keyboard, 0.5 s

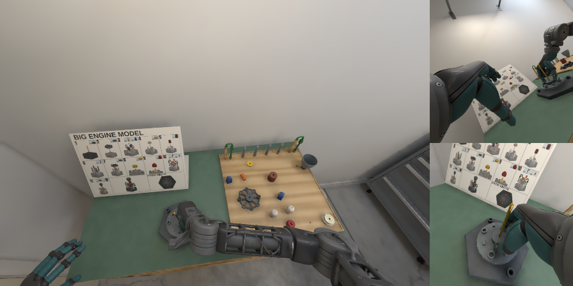R -135 672 155, -34 94 -9, -26 -1 96, 19, tips 15 23 124, 15 69 125, 7 45 63, -11 43 55. L -390 571 16, 34 64 68, -27 76 -58, 96, tips 15 12 123, 21 -106 124, 4 -106 125, -13 -107 122. Base. Camera 721, 0 78 62, 100 0 0

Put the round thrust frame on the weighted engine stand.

R> f2 z4 thumb -2 -25 6 index -3 23 6
